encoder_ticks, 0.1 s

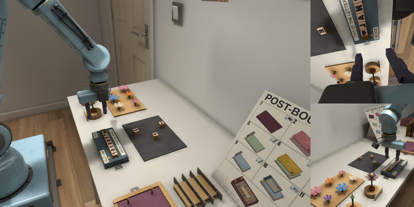R joints -29 16 -18 131 -2 40 86, 405 84 115, 0 -1 -100, -100 1 0, 45. Torso joints 463. Camera 269 -642 549, 37 78 -49, 90 -43 -1
1715,2230,1845,3537,2021,2502,3024,45,463

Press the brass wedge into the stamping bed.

1702,2196,1833,3516,1980,2567,3029,45,462
